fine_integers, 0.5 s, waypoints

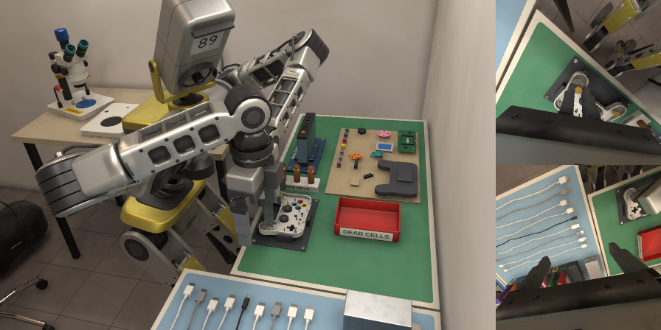R 354 -317 247, 0 0 -100, 0 100 0, 110. L 280 -109 64, 0 0 -100, -53 85 0, 14. Base. Camera 607 -848 738, -37 75 -54, 92 39 -9
35375,-31721,24707,-5,-31414,3,11000,27967,-10926,6353,8711,-30174,6,1388,0,0,0

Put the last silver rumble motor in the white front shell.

35363,-31751,24703,-6,-31415,-2,11000,28058,-10900,5262,8714,-30176,2,1086,-3,2,0
